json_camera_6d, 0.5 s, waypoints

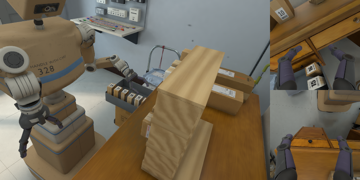R -333 177 582, -9 81 58, 50 -47 73, 126, tips 0 -74 146, 0 74 147. L 50 -10 1108, 66 73 -20, -74 56 -37, 77, tips 0 47 146, 0 -46 146. Base. Camera 915, 8 -81 -58
{"right": {"position": [-0.333, 0.177, 0.582], "rotation": [-0.864, -0.351, 0.362, 0.497, -0.469, 0.730], "gripper": 0.126, "thumb": [0.000, -0.074, 0.146], "index": [0.000, 0.074, 0.147]}, "left": {"position": [0.050, -0.010, 1.108], "rotation": [0.156, -0.396, -0.905, -0.737, 0.564, -0.373], "gripper": 0.077, "thumb": [0.000, 0.047, 0.146], "index": [0.000, -0.046, 0.146]}, "base": [0.000, 0.000, 0.000]}

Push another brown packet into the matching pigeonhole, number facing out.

{"right": {"position": [-0.333, 0.177, 0.582], "rotation": [-0.864, -0.350, 0.362, 0.497, -0.469, 0.730], "gripper": 0.126, "thumb": [0.000, -0.074, 0.146], "index": [0.000, 0.074, 0.147]}, "left": {"position": [0.089, 0.036, 1.231], "rotation": [0.692, -0.331, -0.642, -0.453, 0.494, -0.742], "gripper": 0.077, "thumb": [0.000, 0.047, 0.146], "index": [0.000, -0.047, 0.146]}, "base": [0.000, 0.000, 0.000]}
